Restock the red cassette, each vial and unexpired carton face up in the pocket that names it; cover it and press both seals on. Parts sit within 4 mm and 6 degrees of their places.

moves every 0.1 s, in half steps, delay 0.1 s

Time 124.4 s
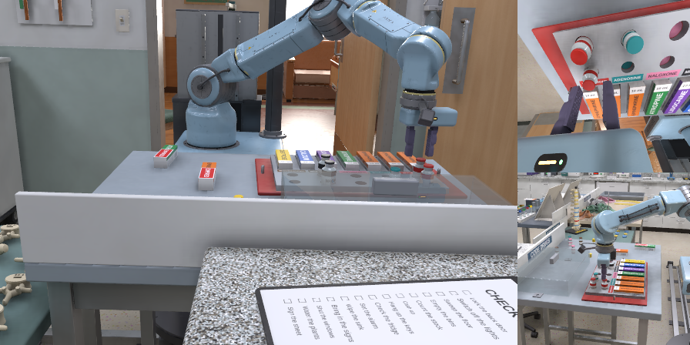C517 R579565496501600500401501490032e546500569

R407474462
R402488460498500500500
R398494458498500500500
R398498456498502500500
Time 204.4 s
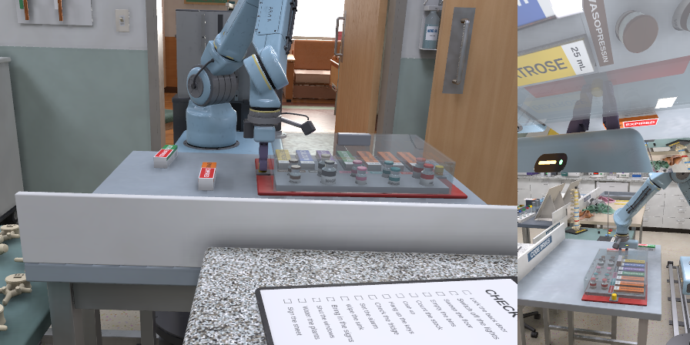C517 R505579505501600499502499400017e511471562

R500498500
R500496500
hold
hold
R500500500
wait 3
R500500500500500500540
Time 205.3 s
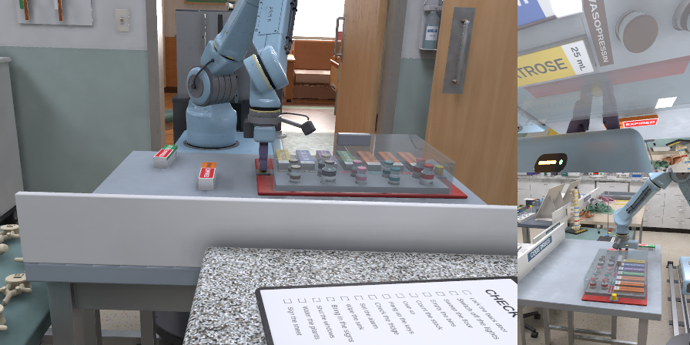C517 R505579505501600499502499400017e511471563

R500500500500500500540
R500500500500500500540
R500500502500500500540
R500500502500500500534
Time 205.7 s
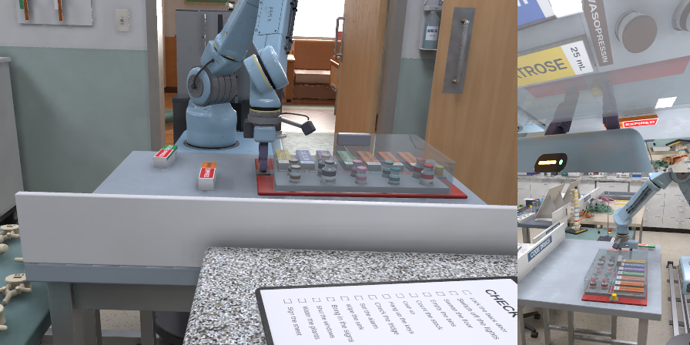C517 R505579505501600499502499400045e511471563

hold
hold
hold
R500498500
R500496498
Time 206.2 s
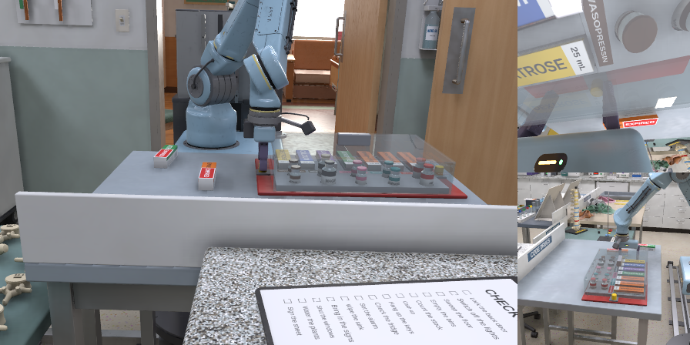C517 R505579505501600499502499400072e511471563

R500486496
R500466498
R500442500
R500416500
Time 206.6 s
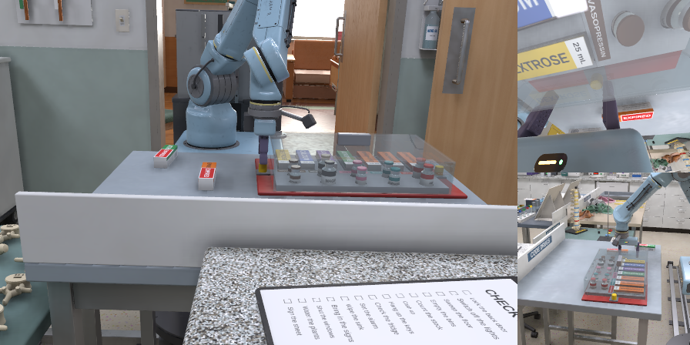C517 R505574504501600499502499400072e511470564

R500400502
R498390504
R498392508
R495394514
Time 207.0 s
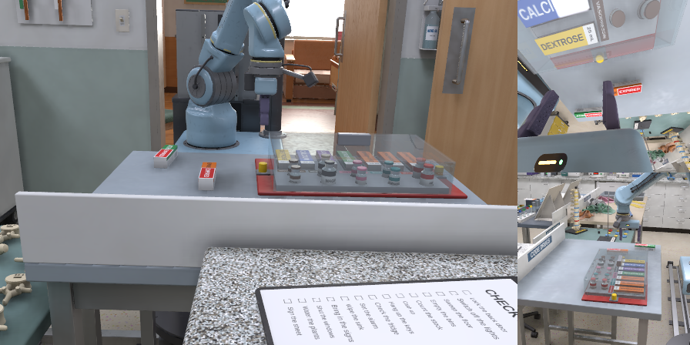C517 R505552505501600499502499400072e504461575

R491414526
R488456538
R488490538
hold
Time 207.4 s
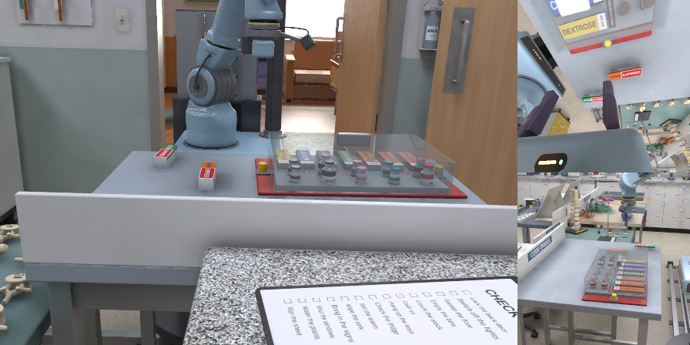C517 R503537511501600499502499400072e495455585

R500502504
hold
hold
hold
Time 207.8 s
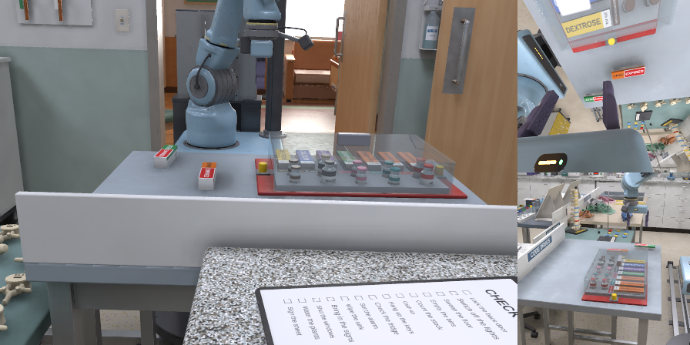C517 R503537513501600499502499400072e494454587

R500500500
hold
hold
hold
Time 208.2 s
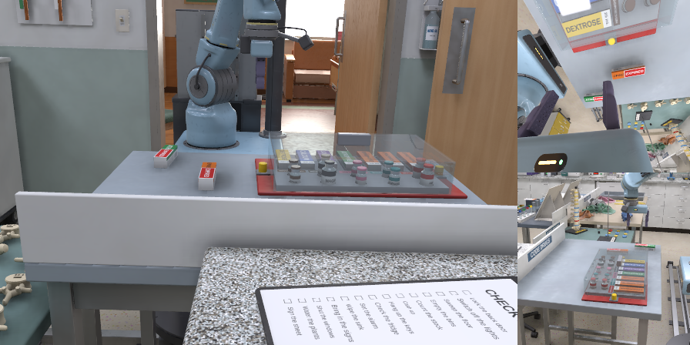C517 R503537513501600499502499400072e494454587

hold
hold
hold
hold
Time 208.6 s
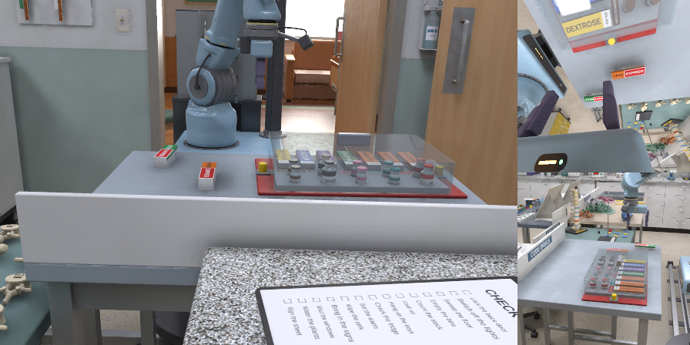C517 R503537513501600499502499400072e494454587

done
